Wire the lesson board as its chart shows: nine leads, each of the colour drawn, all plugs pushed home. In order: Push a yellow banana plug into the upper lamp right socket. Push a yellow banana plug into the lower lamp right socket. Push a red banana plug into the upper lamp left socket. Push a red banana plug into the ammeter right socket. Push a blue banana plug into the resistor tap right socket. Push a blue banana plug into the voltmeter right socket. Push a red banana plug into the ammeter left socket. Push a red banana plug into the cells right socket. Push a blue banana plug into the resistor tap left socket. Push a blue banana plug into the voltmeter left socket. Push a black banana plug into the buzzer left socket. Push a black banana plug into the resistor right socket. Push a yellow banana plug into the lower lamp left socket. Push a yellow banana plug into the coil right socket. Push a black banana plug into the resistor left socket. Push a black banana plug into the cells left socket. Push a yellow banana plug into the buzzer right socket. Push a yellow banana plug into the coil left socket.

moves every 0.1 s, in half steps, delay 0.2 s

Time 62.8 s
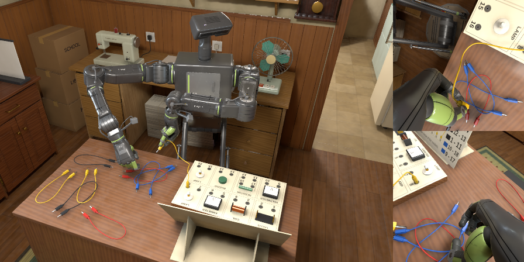C535 R440733516534590528513526404012t517528606i517566607m506543574r490540566l478539560e388663591 L471719535450572452465432435000t515464624i516443626m507455563r490458557l478459551e556669533

R439494439484560532500 L531500503516436489500
R431492428487560534500 L531498503518436493500
R421494422492558534500 L531498503519436495500
R416500418496550529500 L531498503519436497500
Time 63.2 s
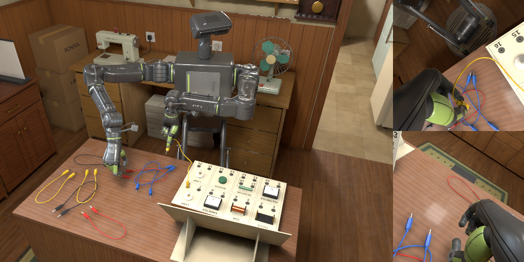C535 R426733501519598505465511407012t517528606i517566607m506543574r490540566l478539560e390661587 L479720535482581445497443418000t515464624i516443626m507455563r490458557l478459551e556668533

R414508417499538523500 L531498503519436497500
R413522419501526518500e546512429 L530500500519436502500e534506497
R417536420499518513500e550526430 L532500501520436504500e543506492
R423546427e548546436 L535498500519436506500
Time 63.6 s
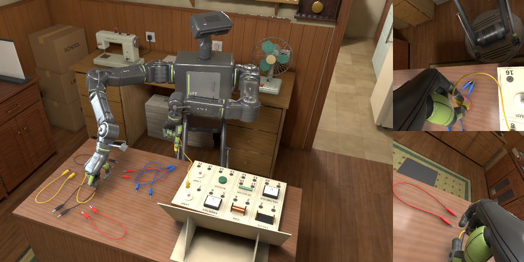C535 R406736483503600500438502422012t517528606i517566607m506543574r490540566l478539560e398662572 L486720536508589455538456419000t515464624i516443626m507455563r490458557l478459551e562670532

R433554438e550558441 L535498500517436507500e530506496
R459556463499500502500 L535500500515436511500
R485548485 L537500501513436515500
R499526497 L539498502513436515500
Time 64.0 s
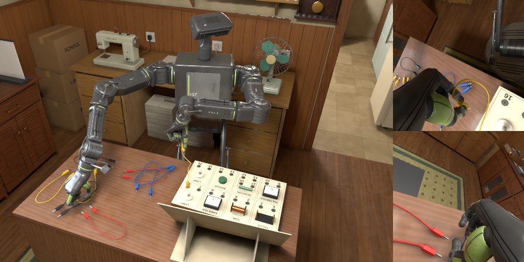C535 R392747469501600500435501424012t517528606i517566607m506543574r490540566l478539560e408672561 L494721536520595474575469442000t515464624i516443626m507455563r490458557l478459551e575672531

L537500501511436516500
L537500501510436517500
R501498503 L539500502508436517500
L539500502505436518500
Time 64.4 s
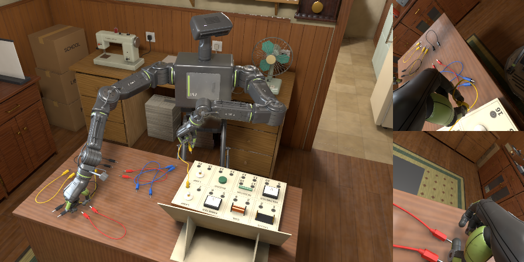C535 R391751468501600500435500424012t517528606i517566607m506543574r490540566l478539560e409675560 L501721537516598492597483483000t515464624i516443626m507455563r490458557l478459551e592675534

L539502502503438519500
L536514503504442517500
L531530503503448514500
L520550504500468509500
